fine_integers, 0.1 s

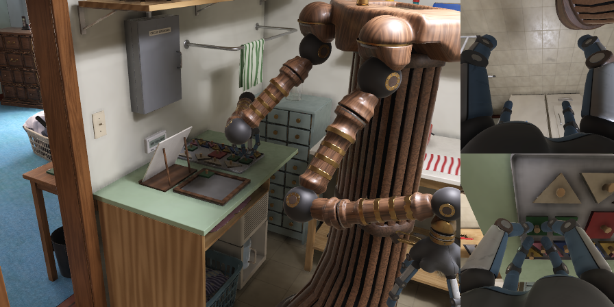R 256 -608 55, 0 0 -100, 5 -100 0, 30, tips 0 -25 179, 25 0 179, 0 25 179, -25 0 179. L 80 622 137, 0 0 -100, 0 -100 0, 195, tips 0 110 179, 110 0 179, 0 -110 179, -110 0 179. Base. Camera 823 1430 959, -21 -89 -39, -97 23 1
25619,-60760,5517,-31393,-754,-53,2983,0,-2474,17908,2487,1,17897,0,2468,17892,-2467,8,17892,7972,62209,13666,31394,-9,-6,19540,0,10969,17886,10983,-1,17879,0,-10980,17881,-10984,-1,17879,0,0,0

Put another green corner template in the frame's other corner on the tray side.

25618,-60721,4803,-31405,-752,-43,2241,0,-1874,17908,1987,1,17897,0,1968,17891,-1966,8,17892,7955,62202,13669,31394,-8,-8,19540,0,10969,17886,10983,-1,17879,0,-10980,17881,-10984,-1,17878,-4,1,3
